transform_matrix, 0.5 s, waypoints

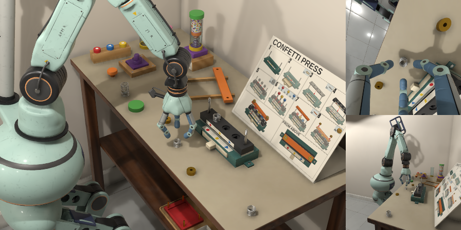R 296 -224 841, 0 0 -100, 100 -2 0, 50, tips 0 -33 146, 28 17 147, -28 16 147. Camera -411 -1371 1895, 42 69 -59, 86 -52 0
matrix: 0.024 1.000 0.000 0.296 1.000 -0.024 0.000 -0.224 0.000 0.000 -1.000 0.841; gripper: 0.050; thumb: 0.000 -0.033 0.146; index: 0.028 0.017 0.147; middle: -0.028 0.016 0.147

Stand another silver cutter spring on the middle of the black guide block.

matrix: 0.024 1.000 -0.001 0.297 1.000 -0.024 0.000 -0.225 0.000 -0.001 -1.000 0.810; gripper: 0.038; thumb: 0.000 -0.027 0.146; index: 0.022 0.013 0.147; middle: -0.023 0.014 0.147
